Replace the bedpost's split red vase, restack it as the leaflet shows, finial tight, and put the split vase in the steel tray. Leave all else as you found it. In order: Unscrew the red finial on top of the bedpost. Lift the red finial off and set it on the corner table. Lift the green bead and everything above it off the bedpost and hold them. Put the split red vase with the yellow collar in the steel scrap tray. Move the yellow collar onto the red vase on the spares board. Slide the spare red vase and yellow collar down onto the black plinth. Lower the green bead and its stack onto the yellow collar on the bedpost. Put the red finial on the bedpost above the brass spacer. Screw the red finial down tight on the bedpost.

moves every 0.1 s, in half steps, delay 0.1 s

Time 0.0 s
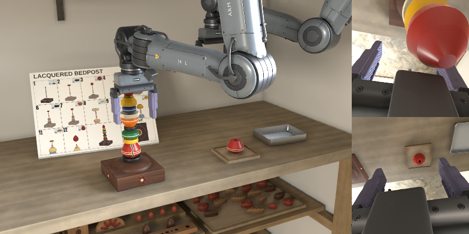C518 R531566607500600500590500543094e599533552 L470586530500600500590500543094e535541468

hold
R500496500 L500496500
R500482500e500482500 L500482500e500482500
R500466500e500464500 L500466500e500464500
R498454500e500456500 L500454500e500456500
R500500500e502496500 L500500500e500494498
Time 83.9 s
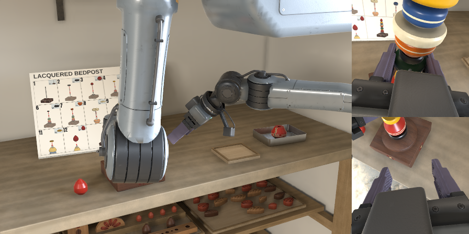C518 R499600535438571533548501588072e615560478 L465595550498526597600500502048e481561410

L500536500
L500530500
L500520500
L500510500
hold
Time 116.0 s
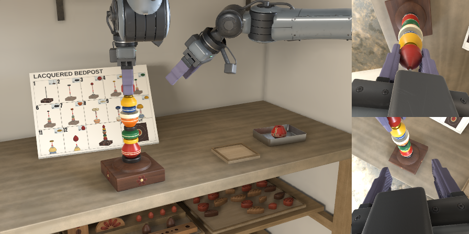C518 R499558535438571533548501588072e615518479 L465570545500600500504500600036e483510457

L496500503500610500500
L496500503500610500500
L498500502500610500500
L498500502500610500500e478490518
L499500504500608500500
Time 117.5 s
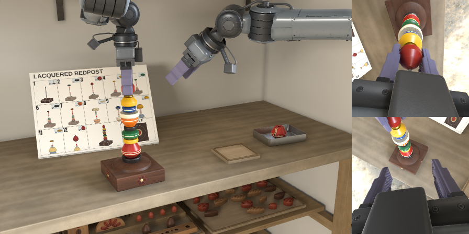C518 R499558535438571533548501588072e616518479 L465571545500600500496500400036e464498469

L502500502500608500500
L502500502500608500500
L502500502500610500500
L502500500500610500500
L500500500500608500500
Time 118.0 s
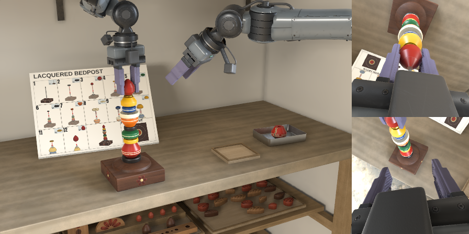C518 R499558535438571533548501588072e616518479 L465571545500600500411500454036e457491472

L500500500500608500500e489486506
L500500500500602500500
L500500500500564500500
hold
hold
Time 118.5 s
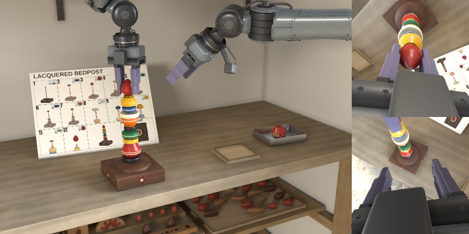C518 R499558535438571533548501588072e615518479 L465571545500600500409500540036e453487474

L498500500500500500500
hold
L498500500500500500511
hold
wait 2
L502500500500492500500
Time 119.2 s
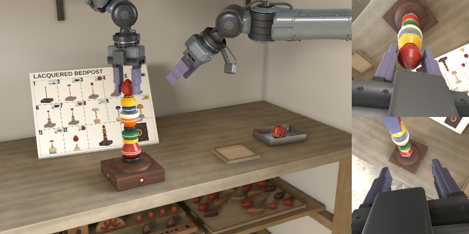C518 R499558535438571533548501588072e615518479 L465571545500600500409500542047e453487474

L502500500500454500500
L502500500500412500500
L500500500500394500500
L500502500500392500500
L500500500500390500500e520524489
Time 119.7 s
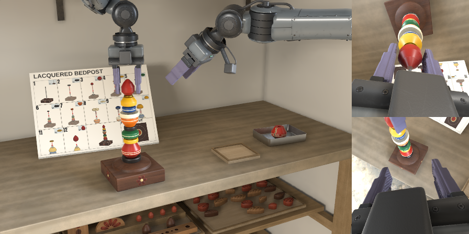C518 R499558535438571533548501588072e615518479 L465571545500600500401500487047e455489473

L500500500500390500500
L500502500500390500500
L500500502500392500500
L500500500500392500500e528526483
L500500500500390502500
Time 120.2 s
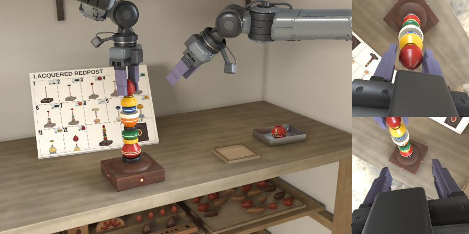C518 R499558535438571533548501588072e615519479 L465571546501600500461500408047e460495471

L502502498500390500500
L500500500500392500500
L500500500500392500500
L500500500500392502500
L500500500500392500500
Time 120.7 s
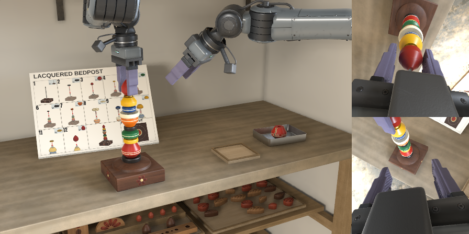C518 R499558535438571533548501588072e615518479 L465571545501600500552500415047e470502466

L500500500500392500500
L500500500500392500500
L500500500500392500500
L500500500500392502500
L502500502500392502500
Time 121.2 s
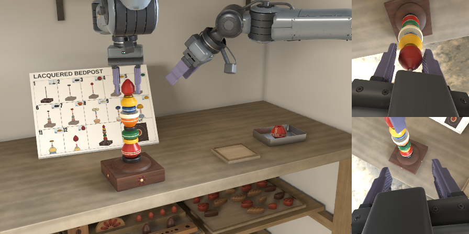C518 R499558535438571533548501588072e615518479 L465571545501600500599499513047e478508460

L500500500500392500500
L500502500500392500500
L500500500500392502500
L500500500500392502500
L500500500500392500500
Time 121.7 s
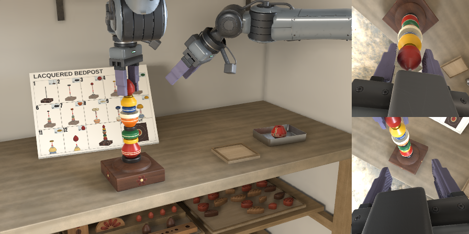C518 R499558535438571533548501588072e615518479 L465571545500600500538500592047e482510457

L500500502500392500500
L500500502500392500500
L500500500500392502500
L500500498500392502500
L500500500500392500500
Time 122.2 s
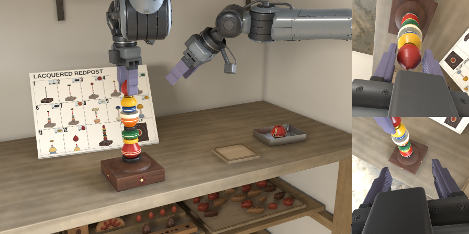C518 R499558535438571533548501588072e615518479 L465571546500600500439500579047e484510458

L500500500500392500500e506492515
L500498502500390500500
L498500500500390500500
L500500500500392500500
L500500500498392500500
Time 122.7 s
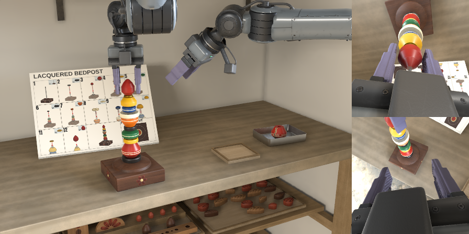C518 R499558535438571533548501588072e615518479 L465571546501600501401501486047e487507463

L500500500498400500500e515480528
L500498502498438502500
L500500498
L498500500500498500500
L498500500
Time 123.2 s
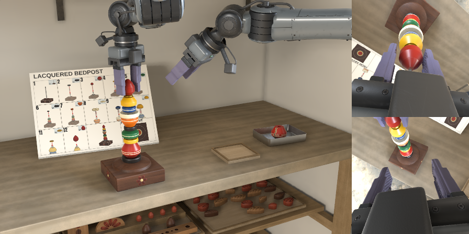C518 R499558535438571533548501588072e615518479 L465571545500600500433500426047e490503469

hold
L500500500500502500460
L500500500500502500460
L500500500500500500460
hold
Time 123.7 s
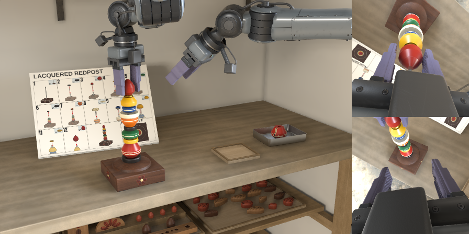C518 R499558535438571533548501588072e615518479 L465571546500600500432500427047e490503469

hold
L500500500500500500460
L502500500500508500500
L502500500500546500500
L500500500500584500500
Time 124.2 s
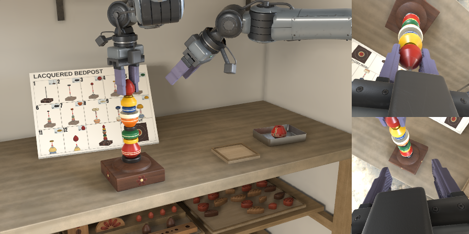C518 R499558535438571533548501588072e615518479 L465571545500600500427500431036e490503468

L500500500500602500500
L500500500500606500500
L500500500500608500500
L500500500500606500500
L500500500500606500500
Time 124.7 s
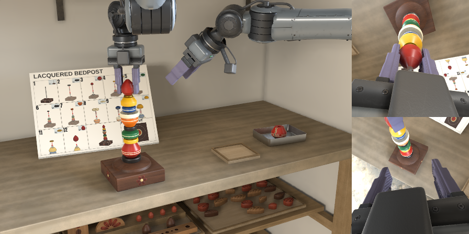C518 R499558535438571533548501588072e615518479 L465571546500600500401500512036e486508462

L498500500500606500500
L498500500500606500500
L498500500500606500500
L498500500500606500500
L498500500502606500500
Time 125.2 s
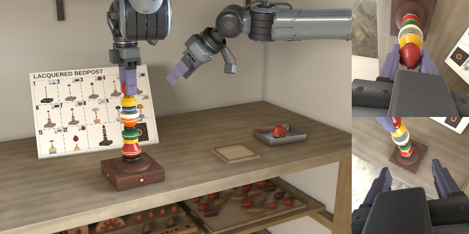C518 R499558535438571533548501588072e615518479 L465571545500600500467500594036e484510458

L496500503502606500500
L496500503500606500500
L496500503502606500500
L498500502502606500500
L498500502502606500500e481492511
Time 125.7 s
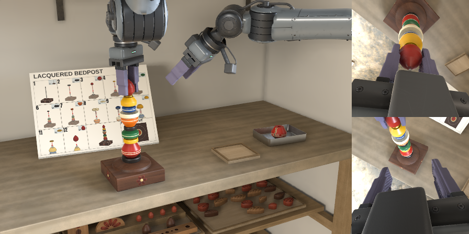C518 R499558535438571533548501588072e615518479 L465571545500600500562500578036e482510457

L499500504502606500500
L499500504500608500500
L499500504500608500500
L499500504500606500500
L501502504500606500500
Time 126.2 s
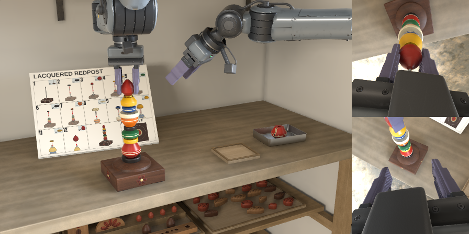C518 R499558535438571533548501588072e615518479 L465571545500600500599500488036e477507460

L501502504500606500500
L501502504500606500500
L503502504500606500500
L502502502500606500500
L502502502500606500500
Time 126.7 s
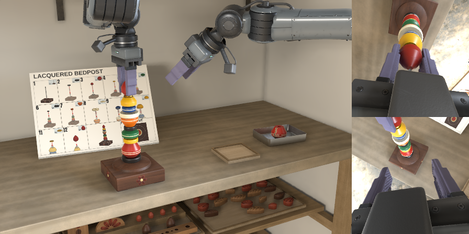C518 R499558535438571533548501588072e615518479 L464571545500600500542500409036e469502466

L503500504500606500500
L502500502500606498500
L502500502500606498500
L502500502500606500500
L502500502500606500500
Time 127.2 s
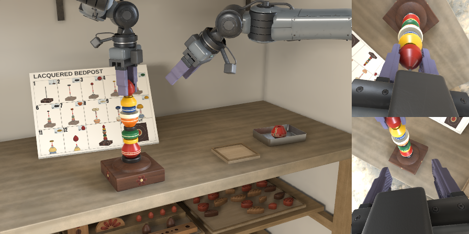C518 R499558535438571533548501588072e616518479 L465571545500600500446500416036e459494471

L502500500500602500500
L502500500500594500500e489488506
L502500500500584500500
L502500500500574500500
L500500500500546500500
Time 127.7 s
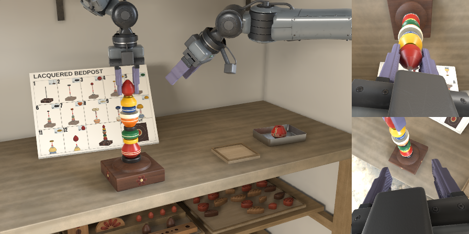C518 R499558535438571533548501588072e616518479 L465571546500600500401500488036e455490473

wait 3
L500500500500502500540
L500500500500502500540
L500500500500502500540
L500500500500502500540
L500500500500502500540
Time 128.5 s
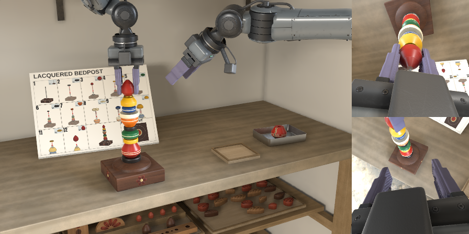C518 R499558535438571533548501588072e615518479 L465571546500600500400500500038e454489474

L500500500500500500527
hold
hold
R506500497 L500498500500496500500
R513500494 L500494500500490500500
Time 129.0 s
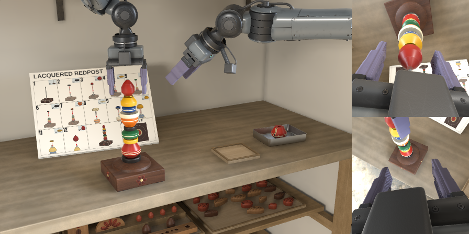C518 R499558535438571533548501588072e615518479 L465571546500600500400500501080e454489474

R524500486 L500484500500478500500
R539500478 L500474500500462500500
R543500477 L502468502500454500500e489486506
R534500483 L502470502500456500500e470462515
R524500488 L496470501500458500500e462452518
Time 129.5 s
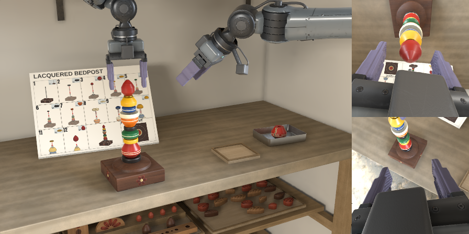C518 R507558530438571533548501588072e624517475 L465566545500600500403501474080e453488474

R522500486 L498472498498458500500e468454515
R524502486 L499472496498454500500e471458511
R522500488 L495466493500442498500e466458503
R515500492 L485468482504430497500e451462485
R505500495 L472480466508426499500e433470460
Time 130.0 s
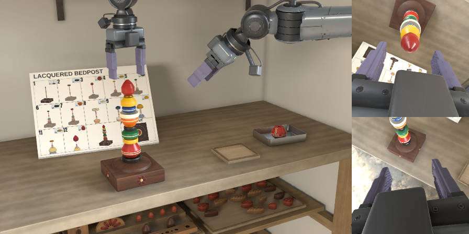C518 R514558527438571533548500588072e631515472 L464557545500600501425501434080e444476477

L459494448512422498500e419472438
L447498433514414496500e413464423
L444500428515410496500e423476411
L446500430515412496500e441494406
L452502437514420496500
